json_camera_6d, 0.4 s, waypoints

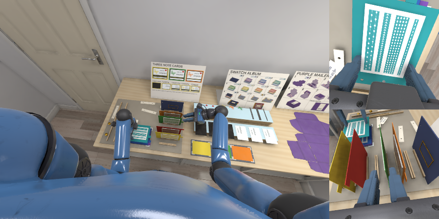R 139 59 817, -81 20 55, 13 -86 50, 22. L -216 153 841, 0 54 84, -13 83 -54, 87. Base. Head 11 57. Camera 860, 0 -54 -84
{"right": {"position": [0.139, 0.059, 0.817], "rotation": [-0.573, -0.473, -0.669, 0.126, -0.858, 0.498], "gripper": 0.022}, "left": {"position": [-0.216, 0.153, 0.841], "rotation": [0.992, 0.104, -0.072, -0.126, 0.835, -0.536], "gripper": 0.087}, "base": [0.000, 0.000, 0.000], "head": [0.199, 0.999]}

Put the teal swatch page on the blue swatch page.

{"right": {"position": [0.107, 0.065, 0.840], "rotation": [-0.574, -0.473, -0.669, 0.126, -0.858, 0.498], "gripper": 0.022}, "left": {"position": [-0.217, 0.161, 0.854], "rotation": [0.992, 0.109, -0.065, -0.126, 0.834, -0.537], "gripper": 0.070}, "base": [0.000, 0.000, 0.000], "head": [0.198, 0.999]}
